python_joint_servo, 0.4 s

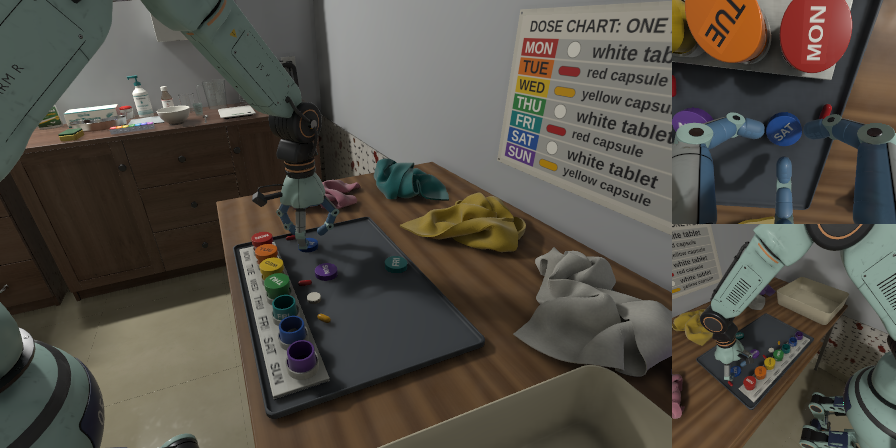R joints -12 32 99 -3 39 -37, 478 113 808, 0 0 -100, 62 78 0, 47, tips 0 -32 133, 27 16 133, -27 16 133. Torso joints 209. Camera 157 -511 1220, 47 74 -48, 83 -56 -6
arm.servo_j([-0.218, 0.565, 1.720, -0.052, 0.686, -0.642])
arm.gripper.move(0.047)
arm.move_thumb(0.000, -0.032, 0.133)
arm.move_index(0.027, 0.016, 0.133)
arm.move_middle(-0.027, 0.016, 0.133)
torso.move(0.209)

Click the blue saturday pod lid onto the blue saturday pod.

arm.servo_j([-0.217, 0.580, 1.723, -0.052, 0.667, -0.643])
arm.move_index(0.027, 0.016, 0.132)
